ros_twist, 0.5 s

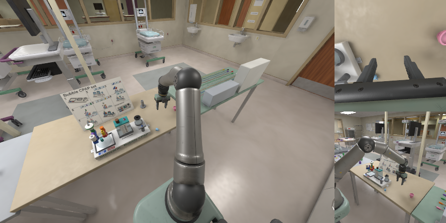R 593 -203 111, 2 12 -99, -13 -98 -12, 58. Base. Camera 2 107 706, 61 -38 -69, -52 -85 0

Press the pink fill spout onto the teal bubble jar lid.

twist: {linear: {x: 0.013, y: -0.217, z: -0.059}, angular: {x: -0.15, y: 0.11, z: -0.97}}
gripper: {position: 0.058}
cmd_vel: {linear: {x: 0.000, y: 0.000}, angular: {z: 0.000}}
